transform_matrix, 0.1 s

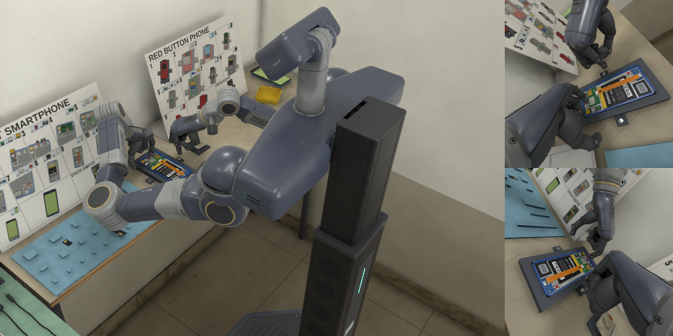R 499 -66 52, 14 10 -99, 82 54 17, 0, tips 21 44 80, 17 47 124, 6 44 74, -10 40 66, -22 39 60. L 563 34 46, -2 10 -99, -20 97 10, 44, tips 14 -7 121, 15 -89 122, 6 -44 74, -10 -40 66, -21 -39 60. Base. Camera -434 849 1078, 45 -62 -64, -79 -61 4
right matrix: -0.549 0.825 0.138 0.499 0.836 0.540 0.096 -0.066 0.005 0.168 -0.986 0.052; gripper: 0.000; thumb: 0.021 0.044 0.080; index: 0.017 0.047 0.124; middle: 0.006 0.044 0.074; ring: -0.010 0.040 0.066; little: -0.022 0.039 0.060
left matrix: -0.979 -0.204 -0.019 0.563 -0.205 0.974 0.101 0.034 -0.002 0.103 -0.995 0.046; gripper: 0.044; thumb: 0.014 -0.007 0.121; index: 0.015 -0.089 0.122; middle: 0.006 -0.044 0.074; ring: -0.010 -0.040 0.066; little: -0.021 -0.039 0.060
base: 0.000 0.000 0.000

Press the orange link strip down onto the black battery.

right matrix: -0.527 0.833 0.169 0.501 0.850 0.515 0.108 -0.038 0.003 0.201 -0.980 0.048; thumb: 0.021 0.045 0.080; index: 0.017 0.047 0.125
left matrix: -0.979 -0.202 -0.020 0.563 -0.203 0.974 0.101 0.034 -0.001 0.103 -0.995 0.045; gripper: 0.045; thumb: 0.015 -0.006 0.122; ring: -0.010 -0.040 0.065
